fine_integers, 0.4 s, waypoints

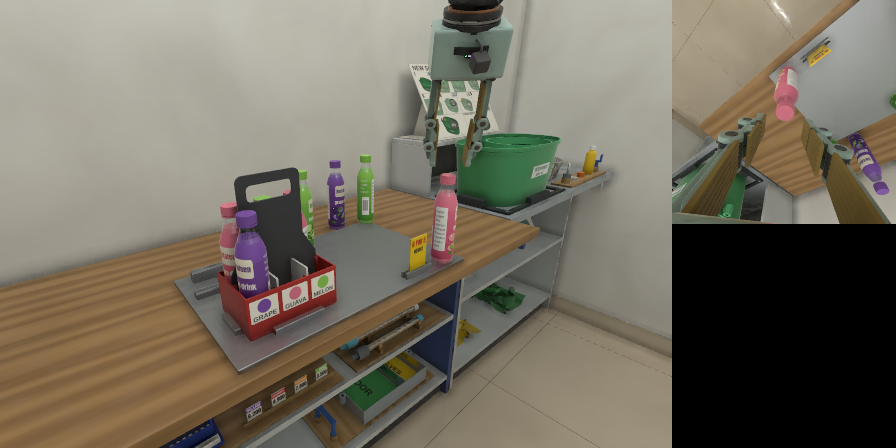R 311 -956 256, 25 -26 -93, 73 68 0, 56. Camera -124 -317 383, 74 -57 -35, -62 -79 -3
31098,-95605,25588,11128,25610,-2046,5644

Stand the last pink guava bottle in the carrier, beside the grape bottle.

30988,-95500,20947,11119,25599,-2074,5644
